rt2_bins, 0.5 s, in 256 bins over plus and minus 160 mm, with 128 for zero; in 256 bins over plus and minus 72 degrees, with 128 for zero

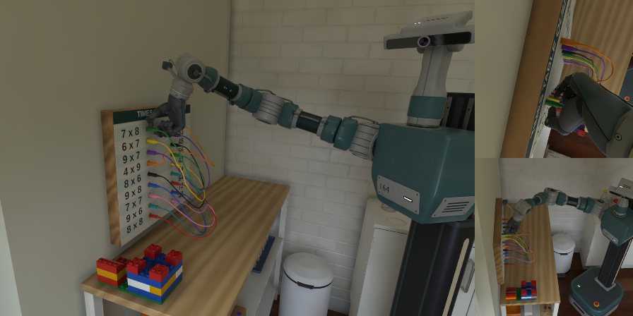R 717 -310 362, 76 21 -61, -41 -58 -71, 10, tips 17 29 106, 17 65 108, 6 43 74, -10 41 65, -22 39 59. Base. Camera 667 543 511, -24 -93 -26, -97 24 5

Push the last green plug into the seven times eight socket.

0 68 131 140 122 130 130 226 128 128 128 128 128 128 128 128 128 128 128 128 128 128 128 128 128 128
